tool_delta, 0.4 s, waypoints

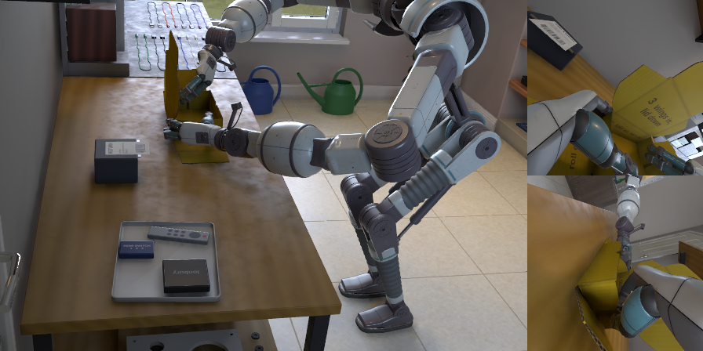R -189 823 2004, -65 72 -26, 20 -16 -97, 1, tips 19 45 152, 30 65 155, 5 68 154. L -144 818 1801, -21 17 96, 96 -15 24, 99, tips 32 -3 156, 31 -122 156, 6 -123 155. Base. Camera 1633, 4 48 88, 100 -9 0

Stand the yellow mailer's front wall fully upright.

R483504477507523508514t502493501i500511499m500508499 L492502502501500500507t489507499i499500500m500500499 B500500500
